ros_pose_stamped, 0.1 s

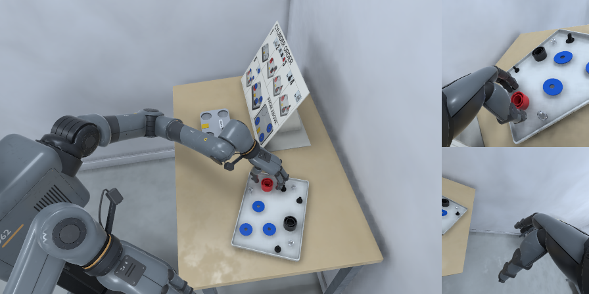R 505 -3 309, 0 0 -100, 100 0 0, 96, tips 17 -13 122, 29 106 123, 6 107 125, -18 107 121. L 547 450 34, 0 -1 -100, -99 -17 0, 56, tips 17 -11 124, 27 -83 125, 6 -83 125, -13 -40 67. Base. Camera 725 -72 915, -34 53 -78, 89 45 -9
right_pose: {position: {x: 0.5050, y: -0.0030, z: 0.3090}, orientation: {x: -0.707, y: -0.707, z: 0.000, w: 0.000}}
right_gripper: {position: 0.0960}
right_thumb: {thumb_x: 0.0169, thumb_y: -0.0127, thumb_z: 0.1219}
right_index: {index_x: 0.0291, index_y: 0.1060, index_z: 0.1235}
right_middle: {middle_x: 0.0056, middle_y: 0.1070, middle_z: 0.1246}
right_ring: {ring_x: -0.0180, ring_y: 0.1068, ring_z: 0.1211}
left_pose: {position: {x: 0.5473, y: 0.4504, z: 0.0344}, orientation: {x: 0.765, y: -0.644, z: 0.004, w: 0.001}}
left_gripper: {position: 0.0559}
left_thumb: {thumb_x: 0.0168, thumb_y: -0.0105, thumb_z: 0.1235}
left_index: {index_x: 0.0268, index_y: -0.0827, index_z: 0.1247}
left_middle: {middle_x: 0.0056, middle_y: -0.0831, middle_z: 0.1248}
left_ring: {ring_x: -0.0131, ring_y: -0.0401, ring_z: 0.0667}
base: {forward: 0.0000, left: 0.0000, turn_left: 0.000}

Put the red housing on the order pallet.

left_pose: {position: {x: 0.5474, y: 0.4504, z: 0.0305}, orientation: {x: 0.765, y: -0.644, z: 0.004, w: 0.001}}
left_gripper: {position: 0.0561}
left_thumb: {thumb_x: 0.0169, thumb_y: -0.0110, thumb_z: 0.1235}
left_index: {index_x: 0.0264, index_y: -0.0829, index_z: 0.1247}
left_middle: {middle_x: 0.0056, middle_y: -0.0833, middle_z: 0.1249}
left_ring: {ring_x: -0.0131, ring_y: -0.0401, ring_z: 0.0668}
base: {forward: 0.0002, left: 0.0000, turn_left: 0.000}
